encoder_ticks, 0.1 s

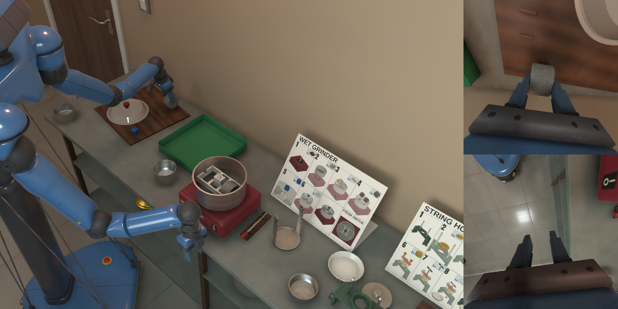R joints 6 24 88 0 -111 41, 568 -267 918, 0 0 -100, 73 68 0, 36. L joints 57 36 58 5 -81 -20, 430 719 871, 19 14 -97, -60 80 0, 45. Torso joints 712. Base. Camera 656 -1190 2278, 4 72 -69, 100 -5 0
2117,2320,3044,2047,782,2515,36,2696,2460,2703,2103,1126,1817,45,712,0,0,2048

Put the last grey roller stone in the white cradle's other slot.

2119,2319,3045,2047,782,2514,36,2691,2450,2816,2098,1028,1829,35,713,0,0,2048
